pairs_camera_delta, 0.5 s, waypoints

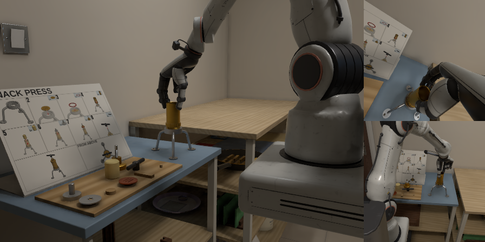R -33 -64 1177, 0 99 16, -68 -12 73, 44, tips 23 34 176, 34 99 178, 9 101 178, -14 60 80, -31 59 73. Base. Camera 324, 0 -99 -17

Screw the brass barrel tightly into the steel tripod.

position x=-1 y=-2 z=+0 rotation rx=+0.2 ry=+17.4 rz=+2.7 grip=-15 thumb thumb_x=-1 thumb_y=+10 thumb_z=-2 index index_x=-1 index_y=-6 index_z=-1 middle middle_x=+0 middle_y=-4 middle_z=-1 ring ring_x=+0 ring_y=+0 ring_z=-1 little little_x=+1 little_y=+0 little_z=+0 | base forward=+0 left=+0 turn_left=+0.0
